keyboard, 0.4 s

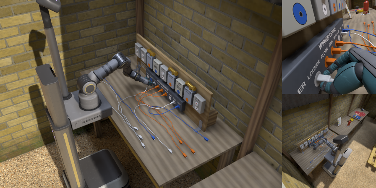R 78 1255 1681, 73 57 37, 45 0 -89, 5, tips 8 27 103, 13 51 106, 5 38 53. Base. Camera 1318, -1 63 78, 100 1 0

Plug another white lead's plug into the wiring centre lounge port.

> a16 r12 s8 z14 thumb 2 -13 1 index -1 13 -1 middle 0 -1 4
